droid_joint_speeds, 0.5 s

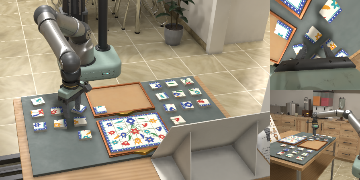R joints 43 54 59 70 -45 80 -30, 650 -150 58, 0 0 -100, 65 -76 0, 58. Torso joints 361. Base. Camera 2057 -371 1069, -80 27 -54, 30 95 5

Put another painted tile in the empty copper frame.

[0.03, 0.35, 0.10, -0.73, -0.27, 0.30, -1.88, 0.47, 0.001, 0.000, 0.000, 0.000]
